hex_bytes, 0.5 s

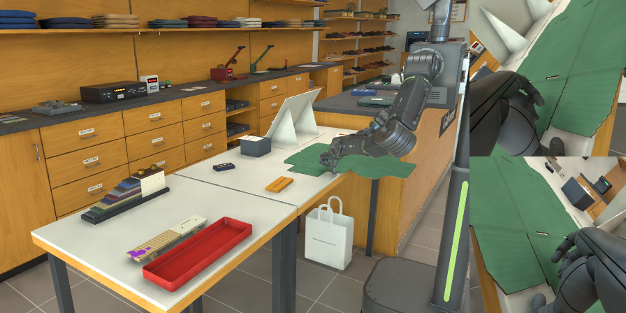R 621 565 1839, -21 98 -2, -97 -21 -9, 28, tips 13 11 91, 13 67 92, 5 36 62, -8 34 56, -18 33 50. L 394 566 1532, -4 98 20, 19 20 -96, 28, tips 13 -11 91, 13 -67 92, 5 -37 62, -8 -34 56, -18 -33 50. Base. Camera 1372, -1 31 95, 100 3 0

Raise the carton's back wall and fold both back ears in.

8037E1850800800800A7D800800800800800800800800800800800800800800800805811847800800800A527F47FE7FF800800800800800800800800800800800800800800800
